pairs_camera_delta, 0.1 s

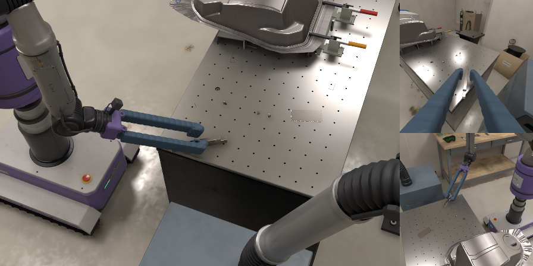R -10 16 1666, 84 15 51, 20 80 -56, 31. Camera 1422, -5 -57 -82

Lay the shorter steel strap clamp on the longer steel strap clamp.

position x=+0 y=+0 z=+0 rotation rx=+0.0 ry=+0.0 rz=+0.0 grip=+11
